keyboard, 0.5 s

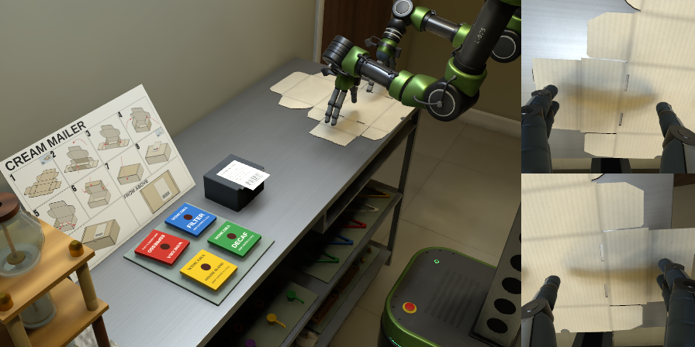R 404 841 1675, -9 100 2, 59 4 81, 126, tips 0 -75 146, 12 74 147, -12 74 147. L 255 842 1480, -2 100 7, 59 -4 80, 126, tips 0 75 145, 12 -74 147, -12 -74 147. Base. Camera 891, 0 59 80, 100 0 0

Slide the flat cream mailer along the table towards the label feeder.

R> a2 f24 w1 L> f24 w1
